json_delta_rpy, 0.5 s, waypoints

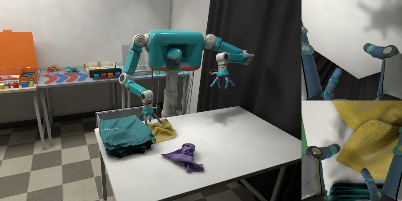R 339 -244 830, 4 7 -100, 89 -45 0, 60, tips 0 -37 123, 96 0 109, 0 37 123, -93 0 112. L 352 291 1098, 34 1 -94, -93 -12 -34, 60, tips 0 37 123, 95 0 110, 0 -37 123, -95 0 110. Base. Camera 1773 -472 1615, -91 15 -39, 15 99 3

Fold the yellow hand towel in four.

{"right": {"position": {"x": 0.6, "y": 0.1, "z": -17.5}, "rotation": {"roll": 0.0, "pitch": -0.1, "yaw": 0.0}, "thumb": {"thumb_x": 0.0, "thumb_y": -0.1, "thumb_z": 0.0}, "index": {"index_x": -0.2, "index_y": 0.0, "index_z": 0.2}, "middle": {"middle_x": 0.0, "middle_y": -0.1, "middle_z": 0.4}, "ring": {"ring_x": -3.4, "ring_y": 0.0, "ring_z": -3.3}}, "left": {"position": {"x": 0.1, "y": 0.0, "z": -0.1}, "thumb": {"thumb_x": 0.0, "thumb_y": 0.1, "thumb_z": 0.0}, "index": {"index_x": 1.6, "index_y": 0.0, "index_z": -1.5}, "middle": {"middle_x": 0.0, "middle_y": -0.1, "middle_z": -0.1}, "ring": {"ring_x": -1.7, "ring_y": 0.0, "ring_z": -1.0}}, "base": {"forward": -1.0, "left": 0.0, "turn_left": 0.0}}
